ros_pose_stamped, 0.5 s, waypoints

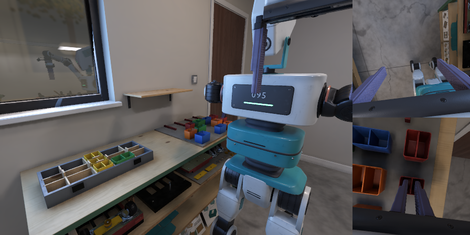R -506 -481 66, 0 -26 -97, -100 0 0, 17. L 414 150 413, 0 0 -100, 0 -100 0, 128. Base. Camera 770 202 443, -68 -68 -26, -70 71 -2
right_pose: {position: {x: -0.5058, y: -0.4813, z: 0.0658}, orientation: {x: 0.702, y: -0.700, z: 0.093, w: 0.091}}
right_gripper: {position: 0.0168}
left_pose: {position: {x: 0.4142, y: 0.1503, z: 0.4131}, orientation: {x: 1.000, y: 0.000, z: 0.000, w: 0.000}}
left_gripper: {position: 0.1280}
base: {forward: 0.0000, left: 0.0000, turn_left: 0.000}

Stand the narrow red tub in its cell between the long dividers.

right_pose: {position: {x: -0.5066, y: -0.4843, z: 0.0541}, orientation: {x: 0.702, y: -0.700, z: 0.092, w: 0.091}}
right_gripper: {position: 0.0000}
left_pose: {position: {x: 0.4143, y: 0.1502, z: 0.4130}, orientation: {x: 1.000, y: 0.000, z: 0.000, w: 0.000}}
base: {forward: 0.0001, left: 0.0000, turn_left: 0.000}
